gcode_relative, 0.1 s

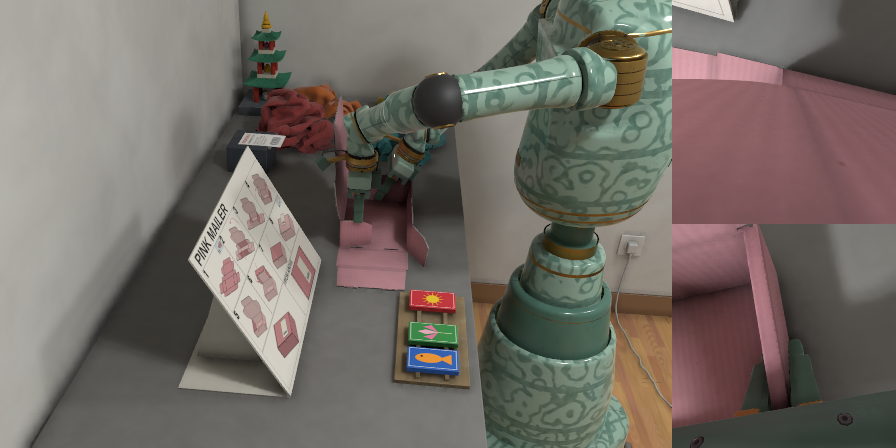R 458 -88 822, 50 4 -87, 5 -100 -1, 10. L 492 133 879, 1 1 -100, 3 -100 -1, 0. Base. Camera 394 1504 1659, 9 -86 -50, -99 -12 2

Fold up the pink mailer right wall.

T1 G91 G1 X-0.7 Y0.2 Z0.1 A-0.2 B0.1 C-0.2 S5.7
T2 G91 G1 X-14.5 Y2.6 Z12.5 A0.0 B0.0 C0.0 S0.4
